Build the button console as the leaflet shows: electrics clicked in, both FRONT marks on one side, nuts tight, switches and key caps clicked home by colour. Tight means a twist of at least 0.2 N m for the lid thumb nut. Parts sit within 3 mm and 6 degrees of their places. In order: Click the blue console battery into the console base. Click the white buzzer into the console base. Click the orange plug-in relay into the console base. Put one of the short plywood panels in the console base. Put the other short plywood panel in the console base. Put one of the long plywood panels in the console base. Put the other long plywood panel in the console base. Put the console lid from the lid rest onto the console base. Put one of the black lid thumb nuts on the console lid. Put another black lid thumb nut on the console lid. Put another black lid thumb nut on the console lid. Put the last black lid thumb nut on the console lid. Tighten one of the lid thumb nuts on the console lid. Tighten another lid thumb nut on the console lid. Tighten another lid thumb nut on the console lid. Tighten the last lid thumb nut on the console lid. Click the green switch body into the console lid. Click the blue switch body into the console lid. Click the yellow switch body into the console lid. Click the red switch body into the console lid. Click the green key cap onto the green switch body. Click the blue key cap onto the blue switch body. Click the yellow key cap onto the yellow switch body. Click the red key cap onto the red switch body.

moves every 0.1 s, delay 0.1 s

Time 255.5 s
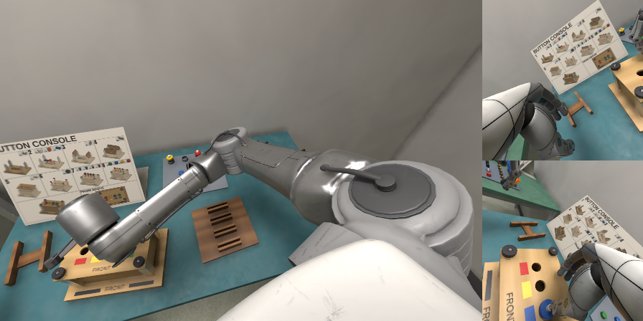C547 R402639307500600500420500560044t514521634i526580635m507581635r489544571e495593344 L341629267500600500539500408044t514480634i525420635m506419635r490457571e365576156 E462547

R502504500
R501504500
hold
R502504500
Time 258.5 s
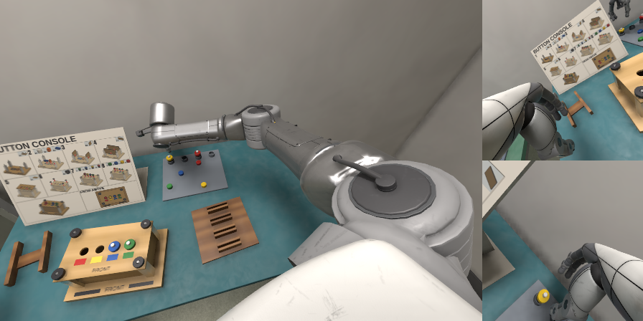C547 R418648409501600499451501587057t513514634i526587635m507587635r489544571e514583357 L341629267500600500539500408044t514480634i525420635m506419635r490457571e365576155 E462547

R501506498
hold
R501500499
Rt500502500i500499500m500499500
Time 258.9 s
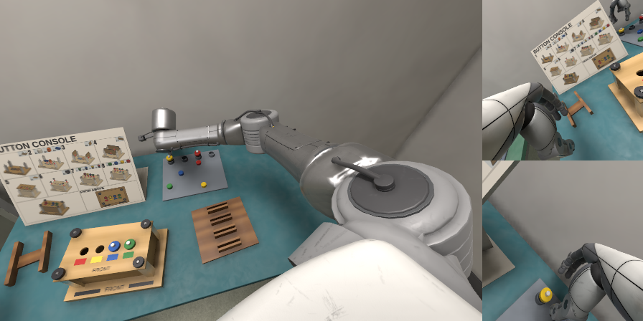C547 R417651409500600500451500587057t513514634i526587635m507587635r489544571e513586355 L341629267500600500539500408044t514480634i525420635m506419635r490457571e364576155 E462547

R501501499t501505500i500495500m500496500
R501504499t501506500m500495500
R500509500i500495500m500495500e492501497
R500513500t501504500i500495500m500496500
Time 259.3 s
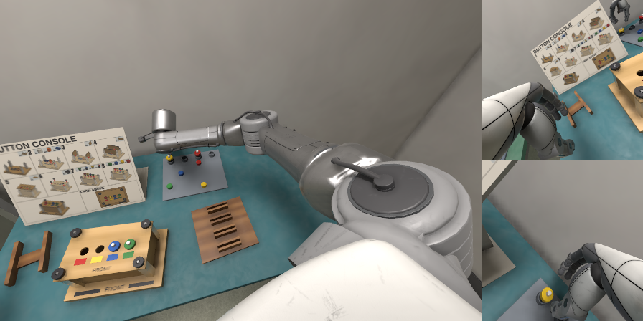C547 R417653409500600500451500587047t513519634i526582635m507583635r489544571e513586355 L341629267500600500539500408044t514480634i525420635m506419635r490457571e364576156 E462547

R500516499499500500500t501504500i500495500m500496500
R501518499t501504500i500495500m500496500
R501517500500500500500t501504500i500495500m500496500
R501516499t501504500i500495500m500496500
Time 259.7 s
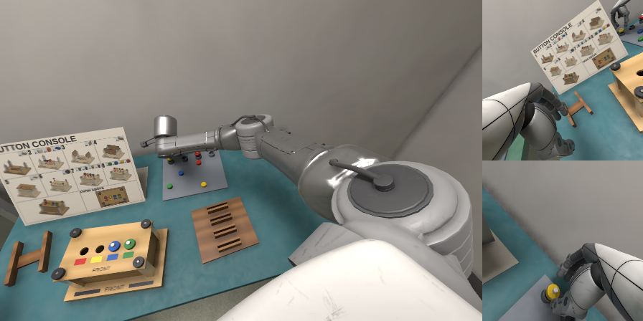C547 R417660409500600499451501587037t514524634i526576635m507578635r489544571e510588353 L341629267500600500539500408044t514480634i525420635m506419635r490457571e365576155 E462547

R502512499t501504500i500495500m500496500
R502508499t501504500i500495500m500496500
R501504500t501504500i500495500m500496500
Rt501504500i500495500m500496500
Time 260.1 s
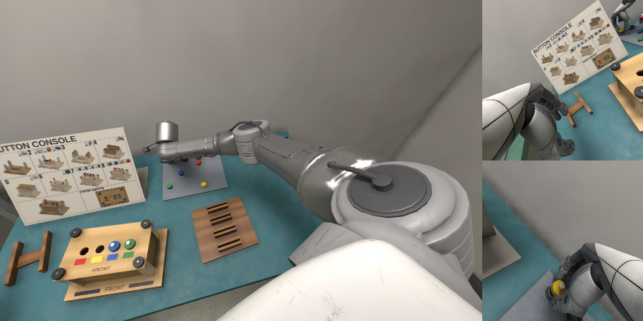C547 R417665409500600500451501587027t515528634i526570635m507573635r489544571e509591351 L341629267500600500539500408044t514480634i525420635m506419635r490457571e365576155 E462547

Rt500499500i499500500m500496500
Rt500499500m500496500
Rm500496500
Rt501506499i500497500m500499500
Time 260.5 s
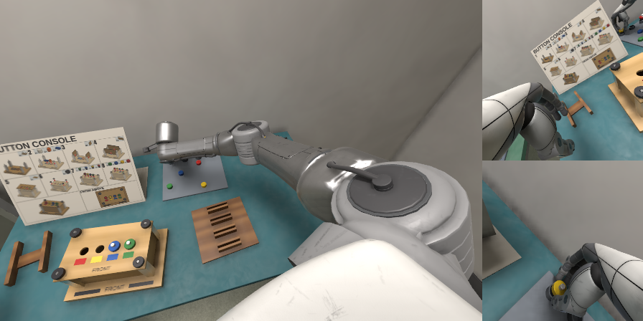C547 R417665409500600500451500587025t515527634i525569635m507568635r489544571e508591351 L341629267500600500539500408044t514480634i525420635m506419635r490457571e364576156 E462547

Rt501515496i500493498m500497498r500500498
Rt502517496i499492498m500495498r500500497
Rt502518495i499491497m500493497r500500497
R502492499t501517495m500492497r500500497
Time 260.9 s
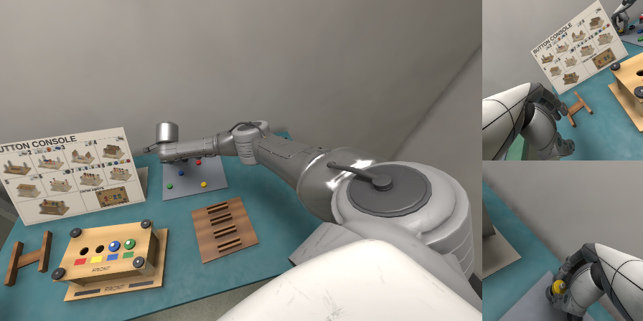C547 R417666409500600500451500587022t515531634i526568635m507568635r489544569e508591351 L341629267500600500539500408044t514480634i525420635m506419635r490457571e364576156 E462547

R502482499t501517495r500500497
R502469498500499500500t501517495r500500497
R500459495500498500500t501517495i498491497r500500497e508479513
R499450488500497500500t501518495i498490497r500501497
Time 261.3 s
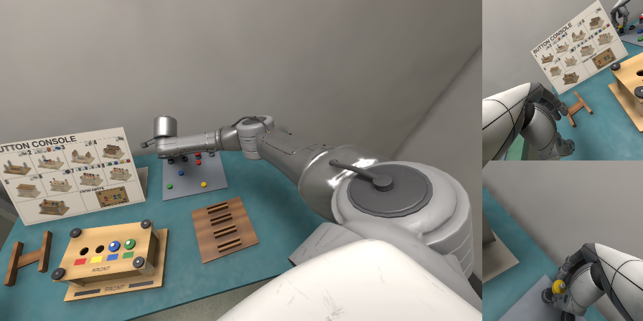C547 R417654408500600500450500587021t515531634i526568635m507568635r489544565e512586355 L341629267500600500539500408044t514480634i525420635m506419635r490457571e365576155 E462547

R498446479499496500500t502521494i498489497m499490496r500501497
R495450466499495500500t502523493i498488496m499489495r500501497
R494459454499494500500t502524492i497487496r500501498
R492471445499494499500t502524492e501491503
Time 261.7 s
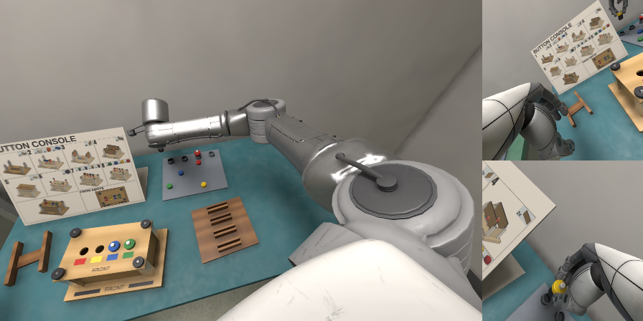C547 R414635395499600500444499583021t515531634i526568635m506568635r489545561e518579359 L341629267500600500539500408044t514480634i525420635m506419635r490457571e364576155 E462547

R491480441499493499500t502524492r499502499e495494501
R490489438499493499500t502524492e491499498
R490495437499493500500t502524492e488505495
R490499435499492500500t502524492e485508493
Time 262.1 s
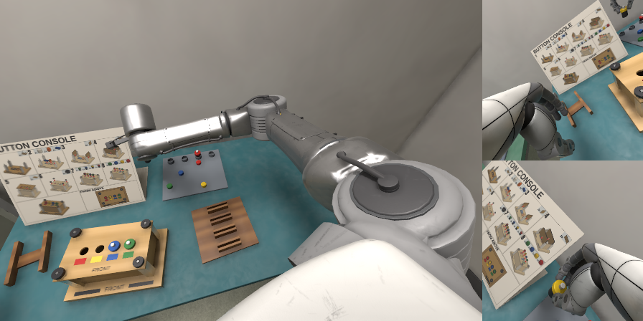C547 R410629370500600501437499578021t515531634i525568636m506568635r488547560e516578359 L341629267500600500539500408044t514480634i525420635m506419635r490457571e364576156 E462547

R491500435499492499500t502524492e483508492
R490500436499493499500t502524492e479509490
R490499436500493500500t502524492e476509488
R490500436499493500500t502524492e474510486
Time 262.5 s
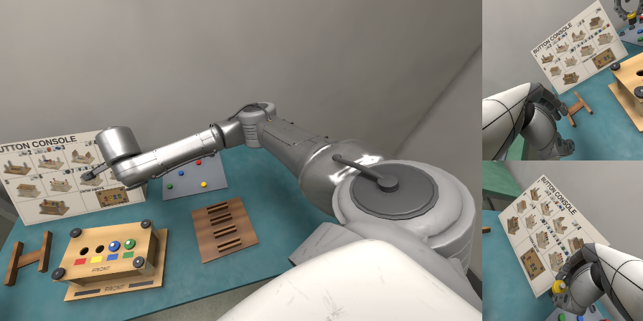C547 R406629344500600501429499570021t515531634i525568636m506568635r488547560e509582355 L341629267500600500539500408044t514480634i525420635m506419635r490457571e364576156 E462547

R490500436499493500500t502524492i498486495e473509485
R491502437499493500500t502524492e470509482
R491503438500494500500t502524492e470510480
R492505443500495499500t502524492e470510478
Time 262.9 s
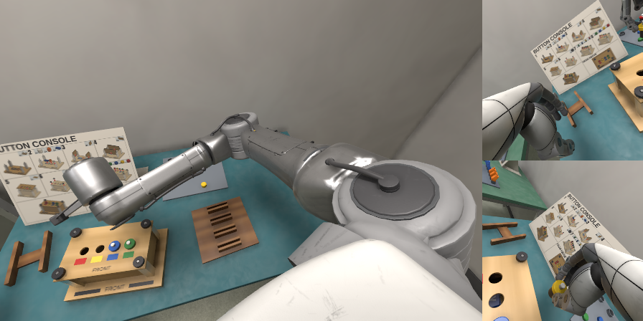C547 R401630317500600500423500563021t515531634i525568635m506568635r488547560e497586348 L341629267500600500539500408044t514480634i525420635m506419635r490457571e365576156 E462547

R493507451500497500500t501524492e473510478
R495510464499497500500t501524492
R498512476t501524492
R500509488t501522493i499487496m500490496
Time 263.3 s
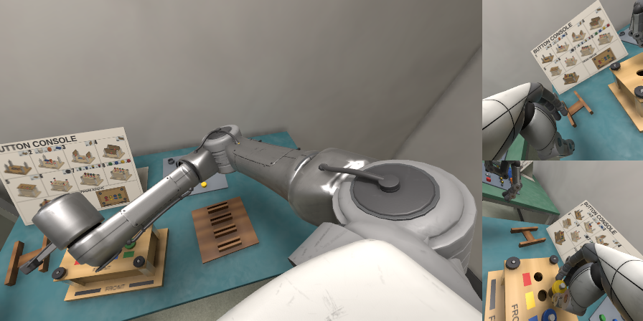C547 R398634302500600500420500560021t515531634i525568635m506568635r488547560e490589343 L341629267500600500539500408044t514480634i525420635m506419635r490457571e365576156 E462547

Rt500516495i499490497m500493497
Rt500516495
Rt500517495
Rt500517495i498491497
R502501500t500517495
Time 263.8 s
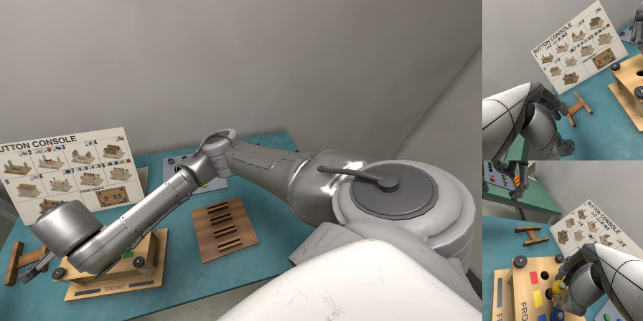C547 R398635300500600500420500560021t515530634i526568635m507568635r488547560e489591340 L341629267500600500539500408044t514480634i525420635m506419635r490457571e365576156 E462547

R501504500t500517495
R501505500501500500500t500517495
R501505499t500517495
R502504500t500517495
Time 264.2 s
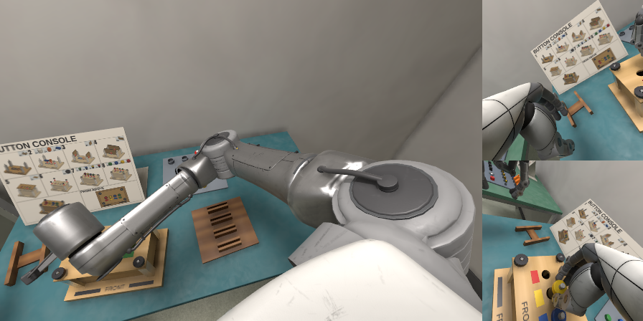C547 R398637300500600500420500560021t515530634i525568635m507568635r488547560e489592340 L341629267500600500539500408044t514480634i525420635m506419635r490457571e365576156 E462547

R502504500t500517495
R502504500t500517495
R501504500t500517496
R501505500t500517496i499490497
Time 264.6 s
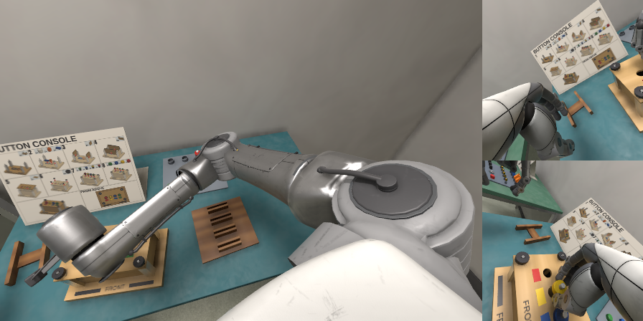C547 R398639300500600500420500560021t515531634i525568635m507568635r488547560e490593340 L341629267500600500539500408044t514480634i525420635m506419635r490457571e365576156 E462547

R502504500t500517495
R502504500t500517495
R502504500t500517495
R501505500t500517495
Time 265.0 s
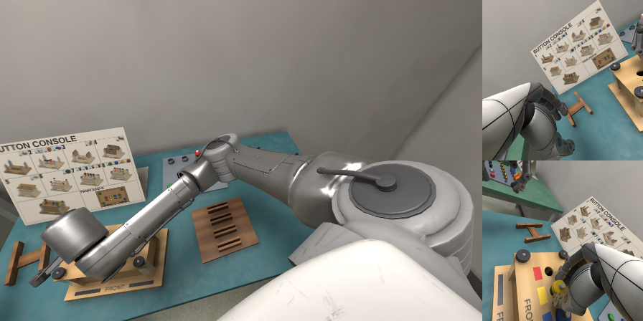C547 R398642300500600500420500560021t515530634i526567635m507568635r488547560e490594339 L341629267500600500539500408044t514480634i525420635m506419635r490457571e365576156 E462547

R501505500t500517495
R502503500t500517495
Rt500517495
Rt500517495
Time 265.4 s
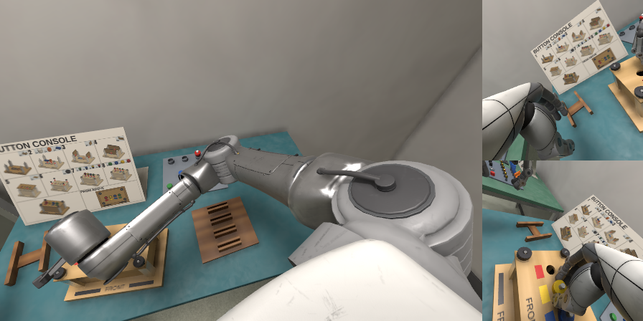C547 R398644300500600500420500560021t515531634i526567635m507568635r488547560e491595339 L341629267500600500539500408044t514480634i525420635m506419635r490457571e365576156 E462547

Rt500517495
Rt500517495
Rt500509498i499495499m500496499
Rt500501500i500499500m500499500
R501498500t500499500i500501500m500501500
hold
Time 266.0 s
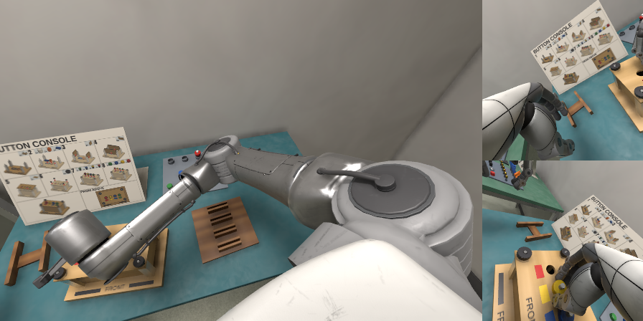C547 R398643301500600500420500560024t515529635i526568636m507569635r488547560e491595339 L341629267500600500539500408044t514480634i525420635m506419635r490457571e365576156 E462547

Rt500500499i500501500m500501500
Rt500499500i500501500m500501500
R502495499t499496500i500505500m500505500
R502487499t499493500i500509500m500508500r500498505
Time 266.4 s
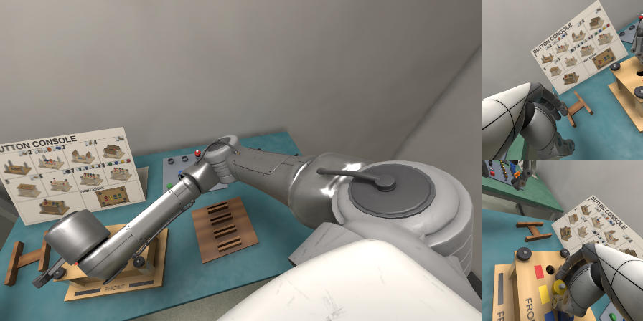C547 R398643300500600500420500560026t515528634i526570636m507570635r488547560e490595339 L341629267500600500539500408044t514480634i525420635m506419635r490457571e365576156 E462547

R498483502t499493500i499510500m500509500r501497507e495489504
R492486506r501497507e493488503
R488491510m500503500r500499506e493490501
R486497511r500500504e494493499
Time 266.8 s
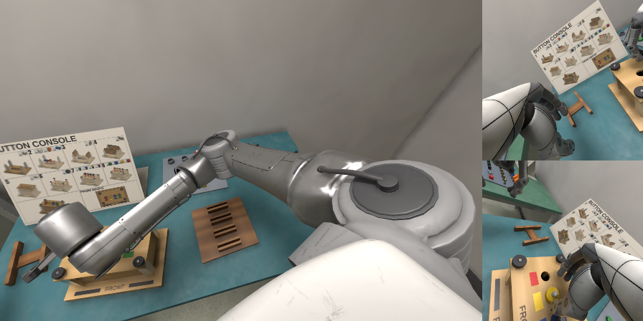C547 R396638302500600500420500560043t514521634i526580636m507580635r489544567e489592340 L341629267500600500539500408044t514480634i525420635m506419635r490457571e364576156 E462547

R489501509r500500503
R495503505500500501500
R500504501t500501500
R502504499
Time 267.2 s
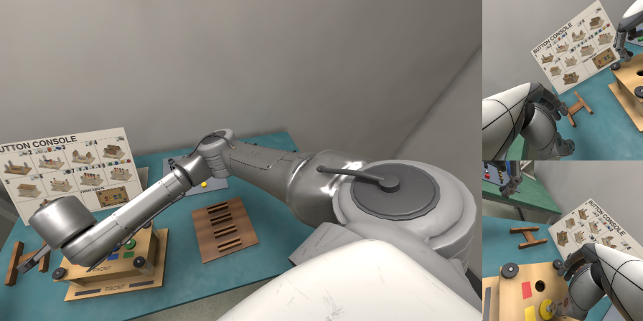C547 R392639305500600500420500560044t514520634i525581636m507580635r489543571e487590339 L341629267500600500539500408044t514480634i525420635m506419635r490457571e365576156 E462547

R502504499
R501505499
hold
hold
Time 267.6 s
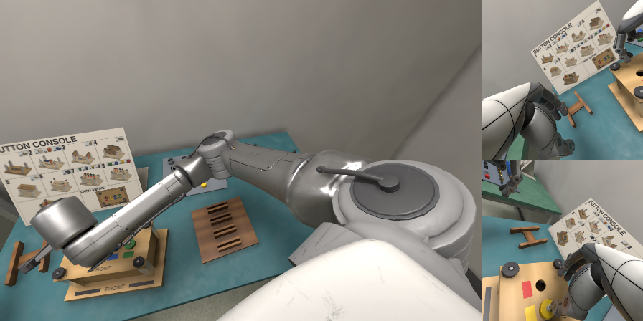C547 R391639305500600500420500560044t514521634i525581636m507580635r489543571e487591339 L340629267500600500539500408044t514480634i525420635m506419635r490457571e364576156 E462547

R502495501t500497500i500503500m500503500
R504486505t499493500i500506500m500507500
R511483520i500506500
R520487536500501501500t499496500e524490523
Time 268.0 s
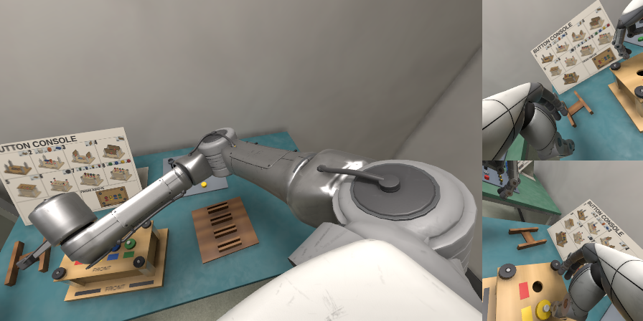C547 R393635309500600500420500560055t513515634i525586636m507586635r489543571e490589342 L341630267500600500539500408044t514480634i525420635m506419635r490457571e365576156 E462547

R528494550500502500500t500499500e535491527
R531500557500502500500e541492526
R531505560500502500500e543494523
R531507560500503500500e544495520
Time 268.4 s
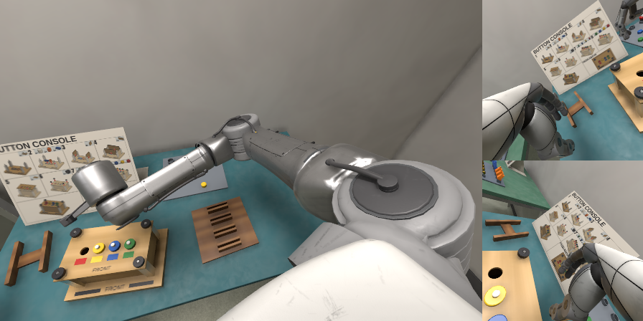C547 R403635328500600500421500562057t513514634i525587636m507587635r489543571e502586350 L341629267500600500539500408044t514480634i525420635m506419635r490457571e364576156 E462547

R531507560500503500500e542494517
R532508559500503500500e541493514
R532508559500503500500e538493511
R532509560500503500500e536493509
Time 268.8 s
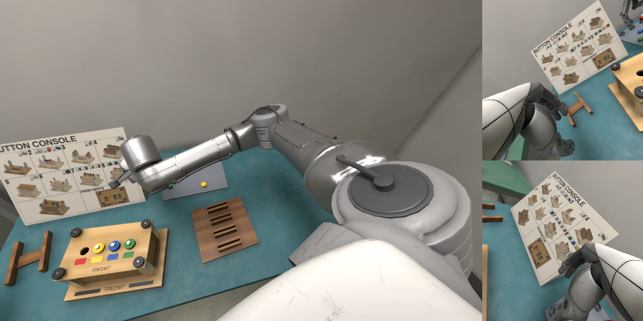C547 R416638353500600500424500565057t513514634i525587636m507587635r489543571e520584358 L341629267500600500539500408044t514480634i525420635m506419635r490457571e364576156 E462547

R531508560500503500500e532493507
R531508560500503500500e529492506
R531508560501503501500e526492504
R531508559501503501500e522492503
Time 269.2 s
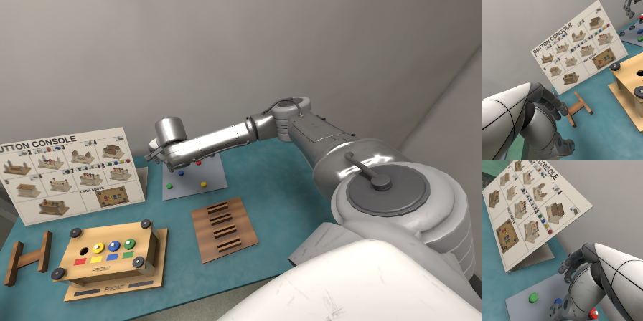C547 R428642378501600500427501568057t513514634i525587636m507587635r489543571e535580361 L340629267500600500539500408044t514480634i525420635m506419635r490457571e364576156 E462547

R531509559500503500500e517493502
R531510558500502500500e512495502
R528511553501502501500e507497501
R525511546501502501500
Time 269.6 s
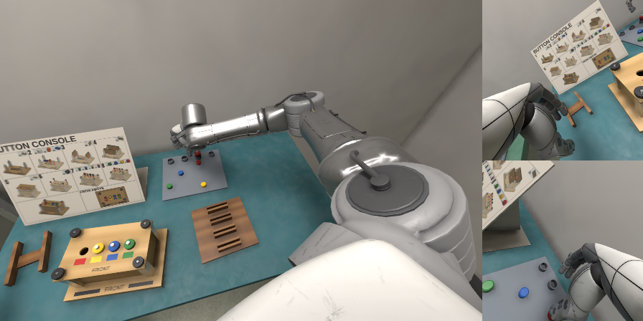C547 R441646403500600499429501570057t513514634i525587636m507587635r489543571e543577362 L340629267500600500539500408044t514480634i525420635m506419635r490457571e364576156 E462547

R519511534
R513511522
R506507510
R502502503
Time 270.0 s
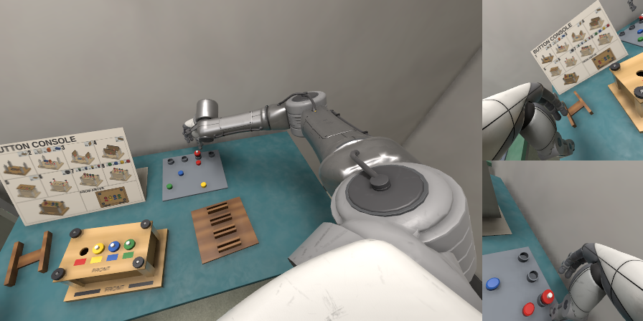C547 R447652417500600500430500571057t513514634i525587636m507587635r489543571e544577362 L340629267500600500539500408044t514480634i525420635m506419635r490457571e364576155 E462547

hold
hold
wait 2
R501500498
hold
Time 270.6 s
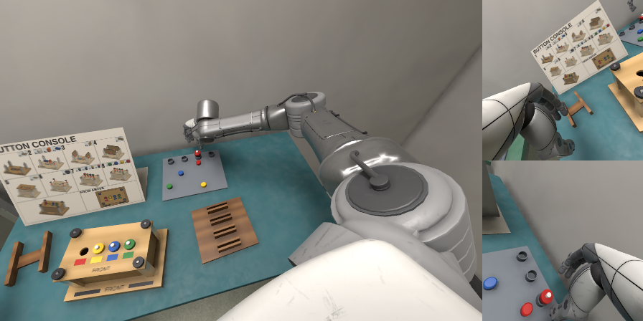C547 R447652417500600500430500571057t513514634i525587636m507587635r489543571e544577362 L340629267500600500539500408044t514480634i525420635m506419635r490457571e364576155 E462547

hold
hold
R501501499t501504500i500497500m500497500
R501505500500501500500t501505500i500495500m500495500
R501510500t501505500i500495500m500495500
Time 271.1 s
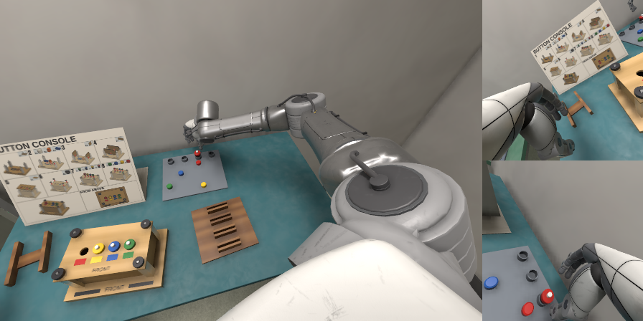C547 R447653417500600500430500572051t513517634i525585636m507585635r489543571e543578362 L340629267500600500539500408044t514480634i525420635m506419635r490457571e364576156 E462547

R501513500t501504500i500494500m500495500
R501516499t501504500i500494500m500495500
R502517499t501504500i500494500m500495500
R501517499t501504500i500494500m500495500
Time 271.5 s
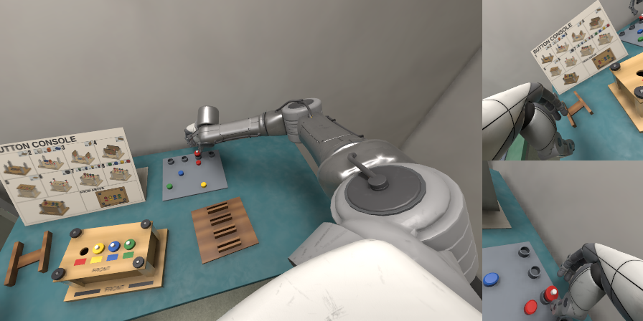C547 R447659416500600500431500572041t514521634i525578636m507579635r489543571e542581361 L340629267500600500539500408044t514480634i525420635m506419635r490457571e364576155 E462547

R501515500t501504500i500494500m500495500
R501511499t501504500i500494500m500495500
R502507499t501504500i500494500m500495500
R501503499t501504500i500494500m500495500
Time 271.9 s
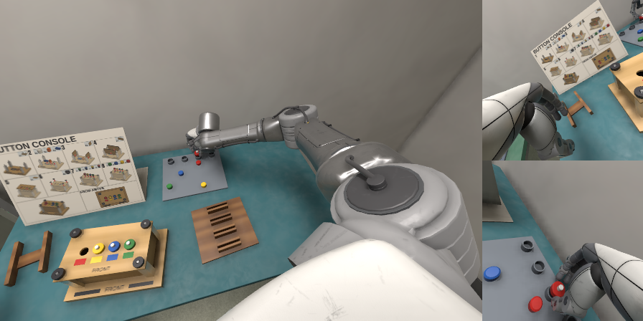C547 R447665417500600500431500572029t515526634i525571636m507573635r489543571e540585359 L340629267500600500539500408044t514480634i525420635m506419635r490457571e364576155 E462547

R501501499t501504500i500494500m500495500
Rt500499500i500499499m500495500
Rm500495500
Rt501507499i499495499m500498499
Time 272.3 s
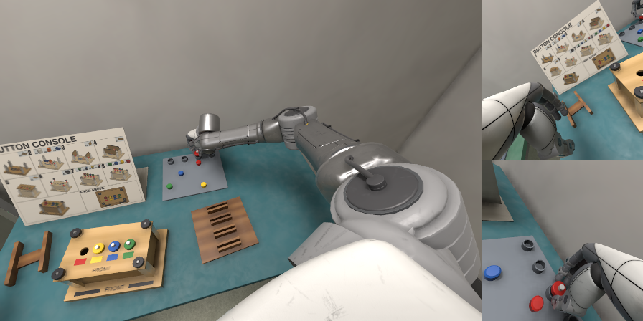C547 R447665417500600500431500572024t515527634i526567636m507568636r489543571e540586359 L340629267500600500539500408044t514480634i525420635m506419635r490457571e364576156 E462547

Rt502517496i499490498m500496497r500500497
Rt502521494i499489497m500494496
Rt502519495m500493497r500500497
R501498500t502519495i498488496m499492497r500500497
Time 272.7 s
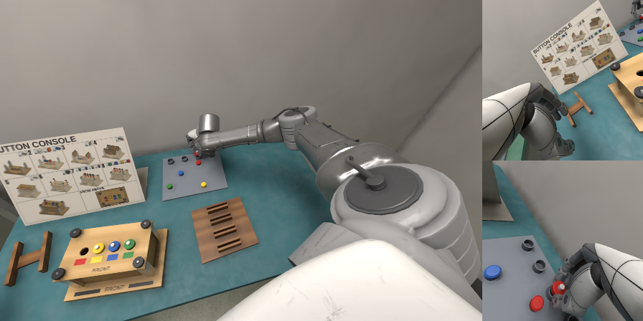C547 R447665416500600500431500572021t515530634i527566636m507567635r489544569e540586359 L340629267500600500539500408044t514480634i525420635m506419635r490457571e364576156 E462547

R501490500t502519495i497488496r500500497
R501479499t502519495r500500497
R499467494t502520494r500501497e505480508
R495459487t502520494r500501497
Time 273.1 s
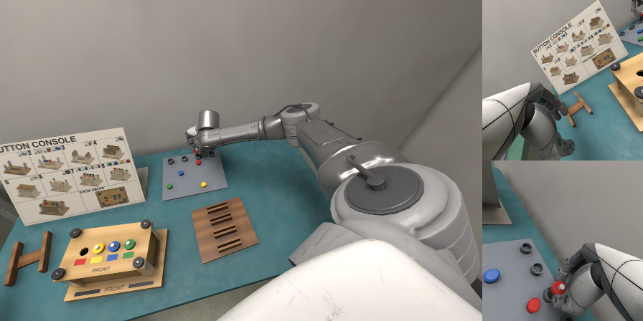C547 R447660416500600500431500572021t515529634i526566636m506567635r489544565e541584360 L340629267500600500539500408044t514480634i525420635m506419635r490457571e364576155 E462547

R487458473500501500500t502521494i498487496m500492497r500501497
R480462459t502523493i498486495m500491496
R475468449499501499500t502526492i497484495m500490496r500501498
R473475445499501499500t502526492e483496502
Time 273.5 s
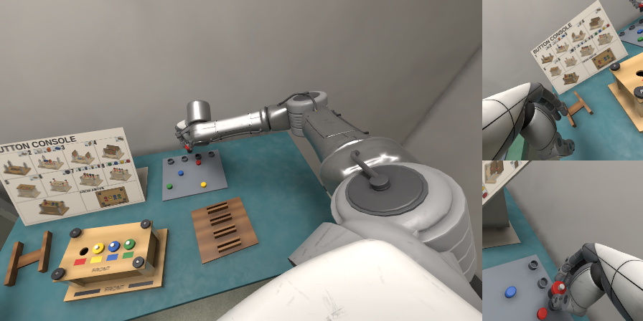C547 R441644404500600501431499573021t515530634i526566636m507567635r489545562e544577362 L340629267500600500539500408044t514480634i525420635m506419635r490457571e364576155 E462547

R471482443499501500500t502526492r500502499e478501500
R471486442499501500500t502526492i497484494e474505498
R471488441499501500500t502526492e469506497
R472489441500502500500t502525492
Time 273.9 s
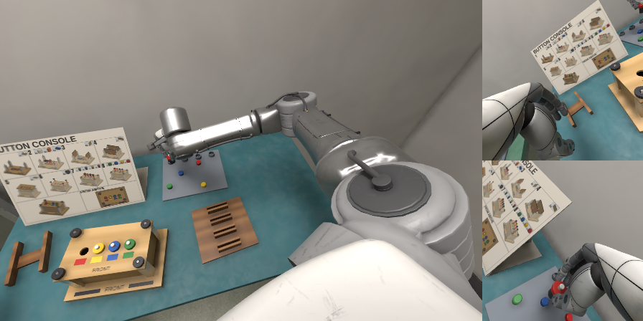C547 R429637380500600500433500574020t515530634i526566636m507567635r489547560e537577362 L340629267500600500539500408044t514480634i525420635m506419635r490457571e364576156 E462547

R472488442t502526492
R471488442500501499500t502526491
R471489442499501499500t502526491e455505489
R472489442499502500500t502526492e454505486
